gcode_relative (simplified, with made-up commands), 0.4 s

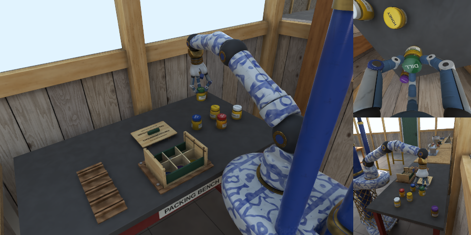R 673 -145 137, 0 -15 -99, 83 55 -9, 38, tips 0 -27 146, 23 14 146, -23 14 146. Base. Camera -235 567 660, 73 -45 -52, -54 -84 -5

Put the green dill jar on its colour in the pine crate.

G91 G1 X-46.4 Y50.4 Z37.6 A0.0 B0.0 C0.0 S22.6
